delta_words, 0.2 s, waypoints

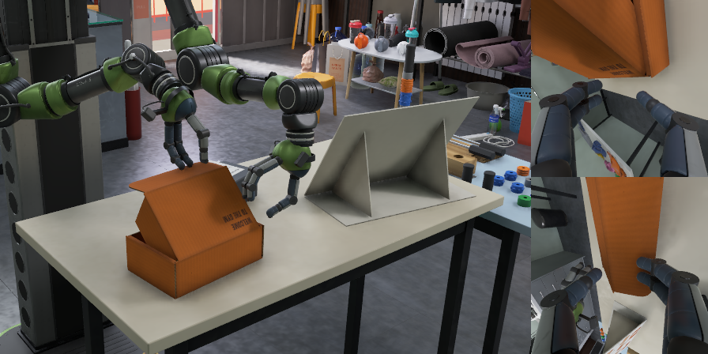R -135 542 1406, 31 90 -29, -65 43 62, 48, tips 0 -33 145, 12 32 147, -12 32 146. L 11 613 1351, -56 71 -42, 71 68 21, 47, tips 0 33 145, 12 -32 146, -12 -32 146. Base. Camera 1555, 1 38 92, 100 -3 0

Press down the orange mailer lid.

R right 0 tipaway 0 open 1t500500500i500501500m500500500 L left 21 down 40 near 35 tipaway 1 cw 2 tipleft 3 close 1t500500500i500501500m500499500 B500500500
